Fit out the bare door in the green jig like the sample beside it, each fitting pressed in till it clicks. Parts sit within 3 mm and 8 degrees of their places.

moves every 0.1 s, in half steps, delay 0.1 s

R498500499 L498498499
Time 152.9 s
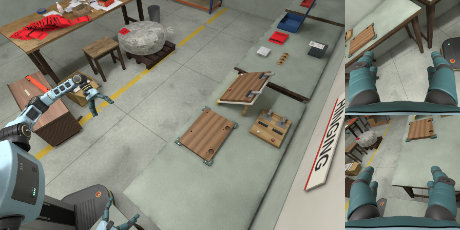C554 R439711283533551579585521451112t519434631i519566631m481566631r481434631e371735213 L385720428557558442418540459112t519566631i519434631m481434631r481566631e288710427

R498496499 L498496499
R498488499e500488500 L498488499e500488500
R498476499e500476500 L497476498e500476500
R498462499e499462502 L497460498e500462500
R497450498e500450500 L497448498e500450500
R497436498e506442499 L498436499e502442501
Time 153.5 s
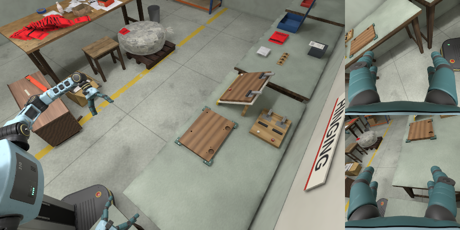C554 R439708283533551579585521451112t519434631i519566631m481566631r481434631e371732213 L385717428557558442418540459112t519566631i519434631m481434631r481566631e288707427

R499432497e508438498 L499432497e503438502
R499434497e506440499 L499434497e502440501
R498440499e503442499 L499438497e502442501
R498442499e500444500 L498442499e500444500
R498442499e500444500 L498442499e500444500
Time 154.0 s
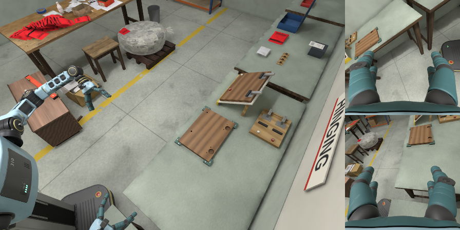C554 R439695282533551579584522451112t519434631i519566631m481566631r481434631e372720213 L385704428557558442418539459112t519566631i519434631m481434631r481566631e288695427

R498440499e502442501 L498442499e500442500
R498440499e500442500 L497440498e500442500
R498440499e500442500 L497440498e500442500
R497442498e500442500 L497440498e500442500
R497444498e500444500 L498442499e500442500
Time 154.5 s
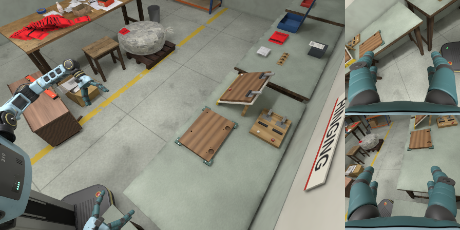C554 R439684283533551579584521451112t519434631i519566631m481566631r481434631e372708213 L385693428557558442418540459112t519566631i519434631m481434631r481566631e288683427

R498444496e500444500 L498444499e502444501
R499444497e500444500 L498444499e502444501
R499444497e500444500 L498444499e500444500
R498444499e500444500 L497444498e500444500
R498446499e500444500 L498444496e500444500
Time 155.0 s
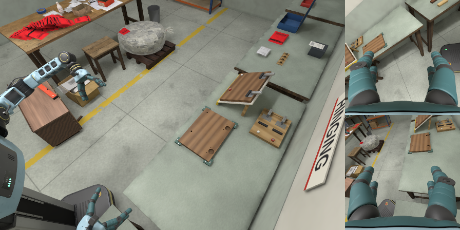C554 R439672282533551579585521451112t519434631i519566631m481566631r481434631e372697213 L385681428557558442418540459112t519566631i519434631m481434631r481566631e289672427

R498448499e497446501 L498448496e500446500
R498456499e493450503 L498456499e499448497
R497466498e493462503 L498468499e501460498
L498480499
hold
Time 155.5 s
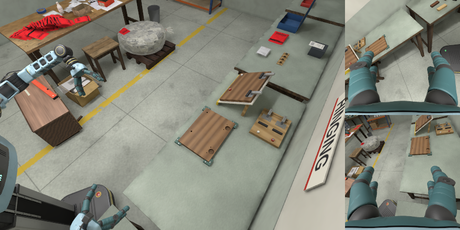C554 R439663283533551579585521451112t519434631i519566631m481566631r481434631e371687213 L385672428557558442418540459112t519566631i519434631m481434631r481566631e288662427

hold
hold
hold
hold
B500502499
B500504496
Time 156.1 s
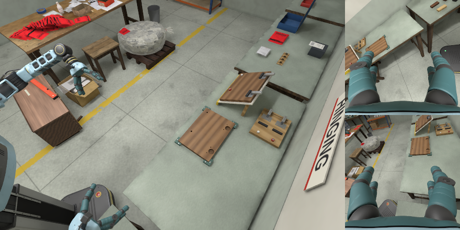C554 R439662283533551579585521451112t519434631i519566631m481566631r481434631e371686213 L385671428557558442418540459112t519566631i519434631m481434631r481566631e288660427

B501507493
B501511491
B502514489
R498498503 B502517486
B502519483
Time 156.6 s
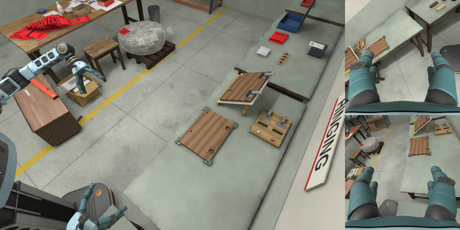C554 R437662283535551578583522449112t519434631i519566631m481566631r481434631e368686216 L387671430555558440416540462112t519566631i519434631m481434631r481566631e291660432

B502522480
B503525478
B503529475
B504531473
B504534471
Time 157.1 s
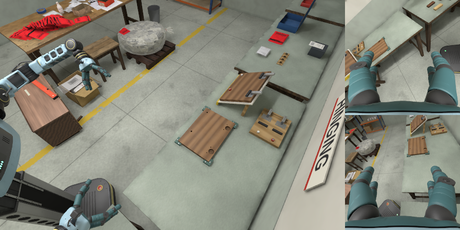C554 R432662285541551575579522442112t519434631i519566631m481566631r481434631e358686224 L394671436550558436414540469112t519566631i519434631m481434631r481566631e298660445

B504536469
B505539466
B506542464
B506544462
B506546460
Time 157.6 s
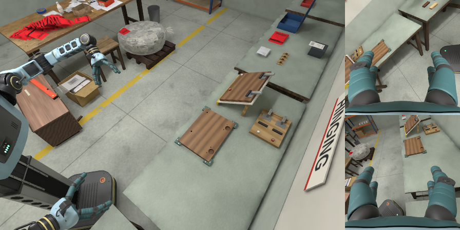C554 R425662291550551570571521433112t519434631i519566631m481566631r481434631e343686239 L406671444542558430410540479112t519566631i519434631m481434631r481566631e312660466

B506548458
B506551456
B507553454
B508554452
B508556451
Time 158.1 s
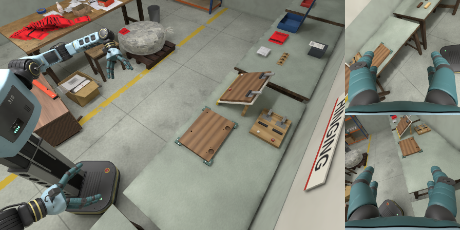C554 R417662298561551560559521422112t519434631i519566631m481566631r481434631e327686260 L423671453530558424408540494112t519566631i519434631m481434631r481566631e334660490

B508558449
B508560448
B509561447
B509563446
B509564444
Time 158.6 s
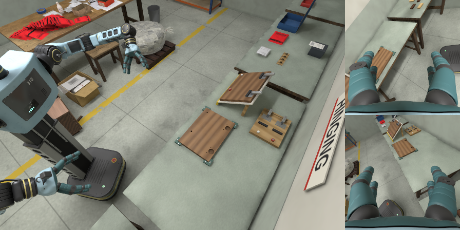C554 R408662309572551547543521412112t519434631i519566631m481566631r481434631e314686289 L445671460514558420409540513112t519566631i519434631m481434631r481566631e364660513

B509565443
B510565443
B510566442
B510567441
B510568440
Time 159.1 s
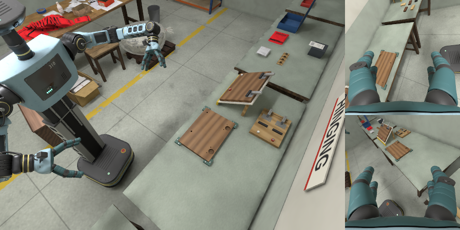C554 R401662324581551529520521404112t519434631i519566631m481566631r481434631e304686332 L473671462495558419415540534112t519566631i519434631m481434631r481566631e412660534

B510569440
B510569440
B510569440
B510569440
B510569440
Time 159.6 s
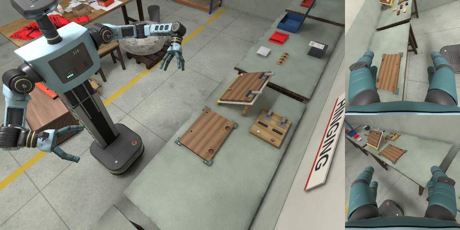C554 R399662339585551511500521402112t519434631i519566631m481566631r481434631e304686362 L497671459478558422424540551112t519566631i519434631m481434631r481566631e448660541

B510569440
B510568441
B510567441
B510567442
B510567442
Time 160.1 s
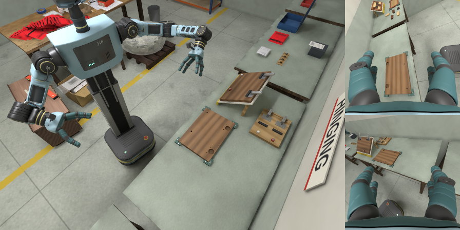C554 R399662356585551490476521405112t519434631i519566631m481566631r481434631e315686406 L525671447459558430439540568112t519566631i519434631m481434631r481566631e502660539

B510566443
B509564444
B509563445
B509562445
B509561447
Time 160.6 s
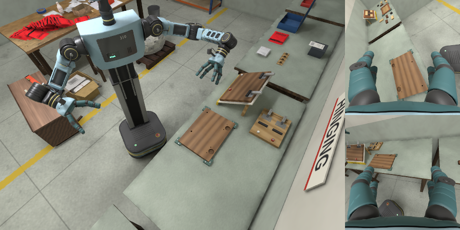C554 R403662369582551473458521412112t519434631i519566631m481566631r481434631e328686431 L544671434446558439453539579112t519566631i519434631m481434631r481566631e535660530

B508559449
B508557450
B508556451
B507554453
B507552455
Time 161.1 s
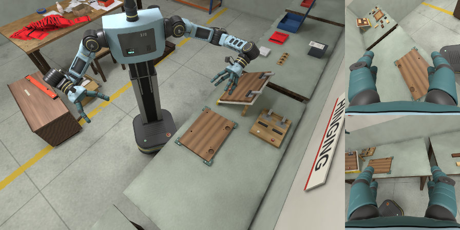C554 R409662382575551458441521422112t519434631i519566631m481566631r481434631e347686457 L559671418435558451470540587112t519566631i519434631m481434631r481566631e570660513

B507550457
L496498502 B506548458
B506545460
B506543463
B505541465
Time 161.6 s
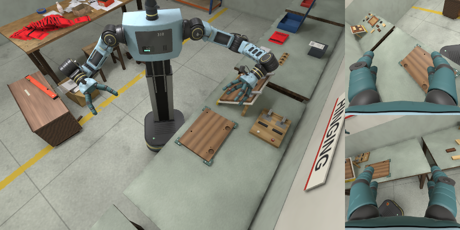C554 R415662391567551446429521433112t519434631i519566631m481566631r481434631e367686475 L570671401428558462484539591112t519566631i519434631m481434631r481566631e596660494

B504538467
B504535469
B504533471
B504530474
B503527477
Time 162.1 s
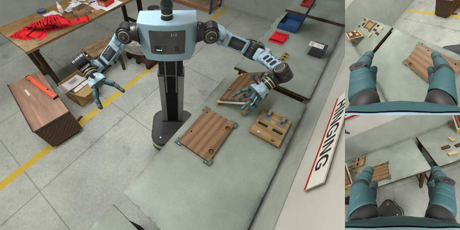C554 R421662397559551438421521442112t519434631i519566631m481566631r481434631e384686487 L576671388424558472496540592112t519566631i519434631m481434631r481566631e614660477

B503524479
B502522481
B502519484
B502515486
B501512489
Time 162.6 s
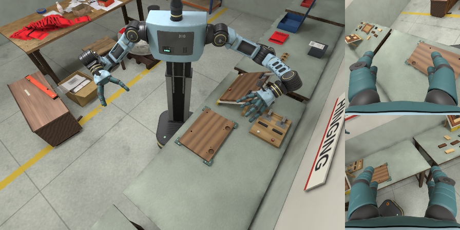C554 R426662400554551434417521448112t519434631i519566631m481566631r481434631e396686493 L579671380422558478503539592112t519566631i519434631m481434631r481566631e623660466

B501510492
B501507494
hold
hold
hold
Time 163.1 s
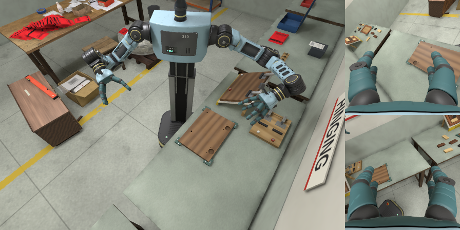C554 R427662401552551432416521451112t519434631i519566631m481566631r481434631e400686495 L580671376421558480506539592112t519566631i519434631m481434631r481566631e627660461

B501501499
B505507490
B511516478
B514521472
B510516480
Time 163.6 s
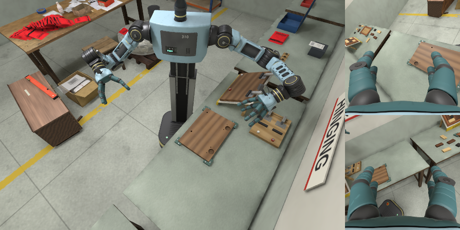C554 R425662402550551430414522455112t519434631i519566631m481566631r481434631e404685496 L577670371421558483510540591112t519566631i519434631m481434631r481566631e629660450

hold
hold
hold
hold
hold
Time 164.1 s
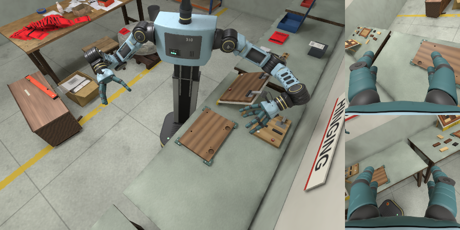C554 R426662402548551429413522457112t519434631i519566631m481566631r481434631e406686496 L577670367420558485512540591112t519566631i519434631m481434631r481566631e630660447

hold
hold
hold
hold
hold
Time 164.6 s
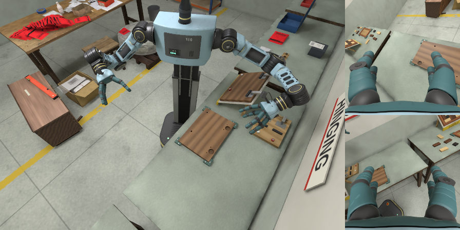C554 R427662401548551429412521457112t519434631i519566631m481566631r481434631e406686496 L578671366420558485512539591112t519566631i519434631m481434631r481566631e630660447

hold
hold
hold
L504502505501498498500t500494500i500506500m500506500r500494500
L511506509502496497500t500488500i500512500m500512500r500488500
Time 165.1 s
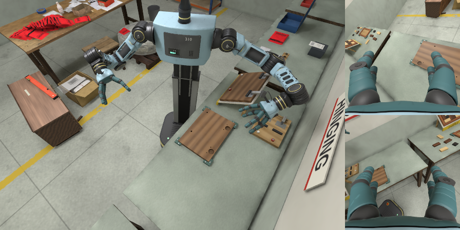C554 R426662401548551429412521457112t519434631i519566631m481566631r481434631e406686496 L577671366420558485512539591112t519566631i519434631m481434631r481566631e630660447

L529522521504492493500t500488500i500512500m500512500r500488500
L550538530509484487500t500489500i500511500m500511500r500489500
L578560546513476480500t500489500i500511500m500511500r500489500
L598576559519468474500t500489500i500511500m500511500r500489500
L612590570523464472500t500489500i500511500m500511500r500489500
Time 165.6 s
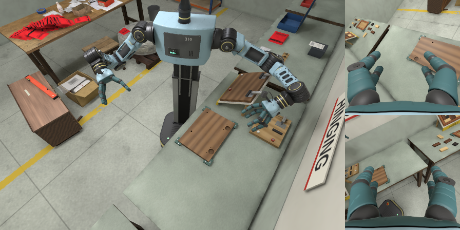C554 R426662401548551429413522457112t519434631i519566631m481566631r481434631e406686496 L584676370425563482507535593084t519549631i519449631m481449631r481551631e630663453

L619596577525460469500t500489500i500511500m500511500r500489500
L621600581526458467500t500489500i500511500m500511500r500489500
L619600585526456467500t500489500i500511500m500511500r500489500
L617600588528456468500t500495500i500510500m500510500r500490500
L615600591530456469500t500496500i500505500m500505500r500495500
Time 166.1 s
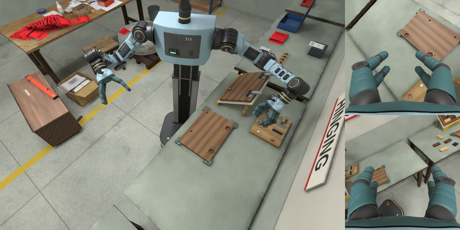C554 R426662401548551429413521457112t519434631i519566631m481566631r481434631e406686496 L608696384445580475486520597051t519532631i519465631m481465631r481535631e628672471

L614602593530454469500i500502499m500502499r500498499
L610602595529454471500t500492498i500509498m500509498r500491498e485500574
L608602599529454471500t500499500i500501500m500501500r500499500
L607602600529454471500i500501500m500501500r500499500
L604600604530454472500
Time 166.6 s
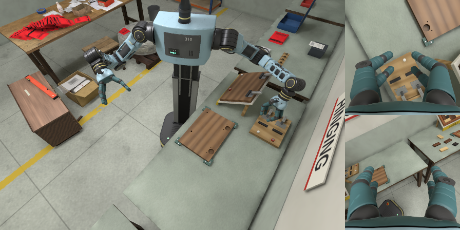C554 R426662401548551429413521457112t519434631i519566631m481566631r481434631e405686496 L631717402469593479459507591035t519525630i519474630m481474630r481526630e625674486

L600600606530454472500
L596600605529454474500
L588598603526456474500
L575590590524462478500
L559578574519470481500
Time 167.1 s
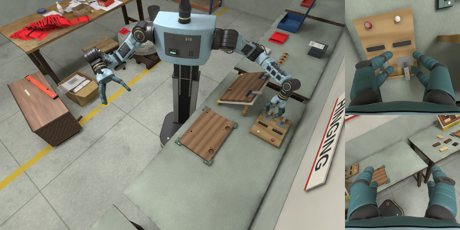C554 R426662401548551429413521457112t519434631i519566631m481566631r481434631e405686496 L651737423491599491433500574039t519528631i519472631m481472631r481528631e621674495

L538562551513480487500
L523544531507488493500
L510528514503494495500
hold
L501506503
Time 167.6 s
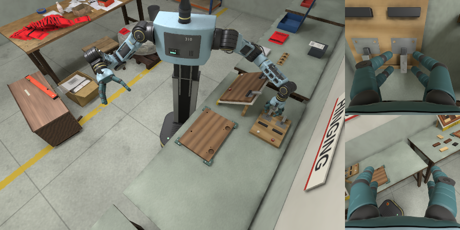C554 R426662401548551429412521457112t519434631i519566631m481566631r481434631e405686496 L660749433499600500423499564039t519528631i519472631m481472631r481528631e620676495

hold
hold
L499500502
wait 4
L499498502
hold
hold
L498502503t500494499i500505500m500505500r500495500
L498508503
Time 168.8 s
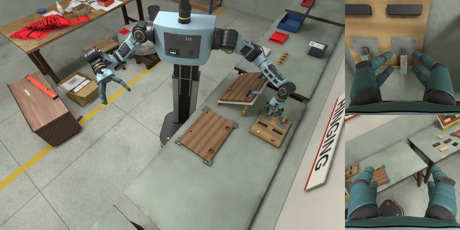C554 R426662401548551429412521457112t519434631i519566631m481566631r481434631e405686496 L660750433500600500423500563039t519528631i519472631m481472631r481528631e620676495

L498520503t500495500
L498528503t500496500i500504500m500504500r500496500
L498526503500498500500t500496500i500504500m500504500r500496500
L499520502t500495500i500504500m500504500r500496500
Lt500496500i500504500m500504500r500496500
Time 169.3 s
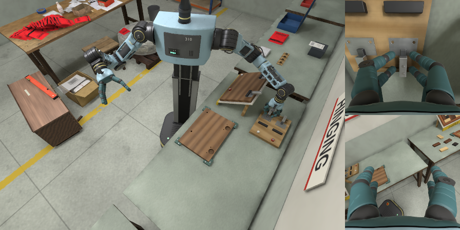C554 R426662401548551429412521457112t519434631i519566631m481566631r481434631e405686496 L659754433500600500423500563026t519520631i519478631m481478631r481522631e619677495

Lt500496500i500504500m500504500r500496500
Lt500495500i500504500m500504500r500496500
Li500504500m500504500r500496500
Lt500496500i500504500m500504500r500496500
Lt500495500i500504500m500499500r500501500
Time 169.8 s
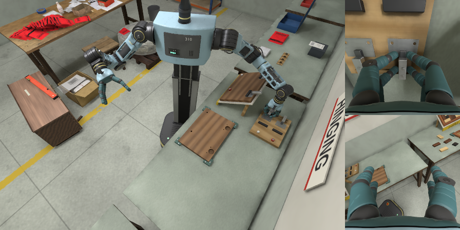C554 R426662401548551429412521457112t519434631i519566631m481566631r481434631e405686496 L659755433500600500422500563013t519514631i519484631m481484631r481516631e619677494

Li500501500m500499500r500501500
Lt500499500m500502500r500498500
Lt500496498i500507498m500510497r500490497
Lt500495497i500508497m500511497r500489497
Lt500494498i500508497m500511497
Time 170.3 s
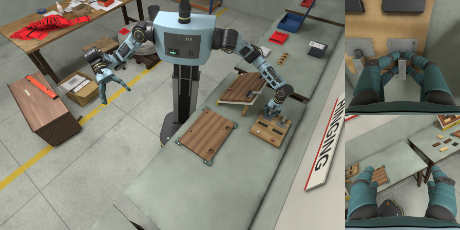C554 R426662401548551429412521457112t519434631i519566631m481566631r481434631e405686496 L659755433500600500422500563002t519509630i519490630m481485631r481515631e619677494

Lt500495498i500507497m500512496r500489496
Li500506498m500513495r500487495
Lt500496498i500507497m500514494r500486494
Lt500495498i500508497m500515494r500485494
Lt500494497i500509496m500516493r500484493
L499498502t500493497i500510495m500518492r500483492
L499494502i500512495m500519492r500481492
L499480502t500492496i500513493m500520491r500480491
L500466500t500491495i500514492m500521490r500479490e509482508
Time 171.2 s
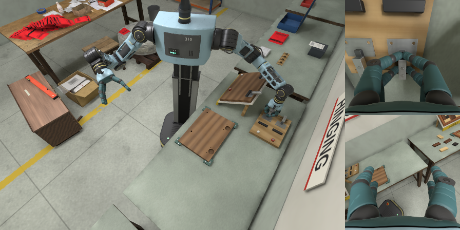C554 R426662401548551429412521457112t519434631i519566631m481566631r481434631e405686496 L659755433500600500422500563000t519507629i519493629m481485631r481514631e619677494

L497456498500502500500t500490495i500515492m500522489r500478490
L492450490500506500500t500489495i500516491m500523489r500477489
L482456469500518500500t500489494i500517490m500524488r500476488
L467466445500532500500t500488493i500519489m500525487r500475487
L441478414500550500500t500487493m500527486r500474486
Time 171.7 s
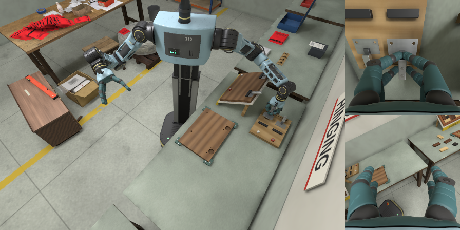C554 R426662401548551429412521457112t519434631i519566631m481566631r481434631e406686496 L658747432500600500424500565000t519507629i519493629m481486631r481514631e621674496

L417488393500568500500t500486493i500521488r500473486
L395494386499582502500i500522487m500529485r500472485
L379496393499590502500t500485492i500523486m500530484r500471484
L367496411499594502500t500484491i500524485m500531483r500470483
L358496429499594502500i500525484m500531482r500469482
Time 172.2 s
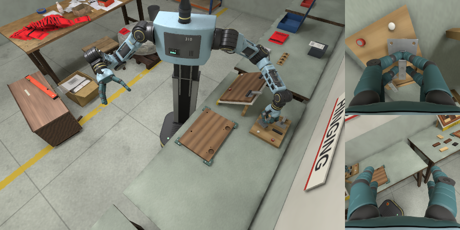C554 R426662401548551429412521457112t519434631i519566631m481566631r481434631e405686496 L642745412500600500461500592000t519507629i519493629m481486631r481514631e625673485

L347498453499596502500t500483490i500526483m500532481r500468481e518484447
L340498475499596502500t500482489i500527482m500533480r500467480
L335500497499594502500t500481489i500528481m500534479r500466479
L337502516501588503500t500481488i500529480m500535478r500465478
L354508527501576503500t500480488i500530479m500536477r500465477
